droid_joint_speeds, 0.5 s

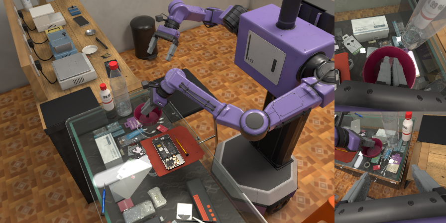R joints 145 121 54 142 58 84 -21, 424 -326 974, 67 31 -67, 42 -91 0, 94. L joints 69 0 105 77 12 85 24, 591 -151 856, 58 -28 -77, -43 -90 0, 8. Torso joints 654. Camera 849 644 1693, -29 -63 -72, -88 47 -6

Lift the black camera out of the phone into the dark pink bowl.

[0.00, 0.00, 0.00, 0.00, 0.00, 0.00, 0.00, 0.00, -0.04, 0.00, -0.02, -0.02, -0.02, -0.06, 0.02, 1.00, 0.000]
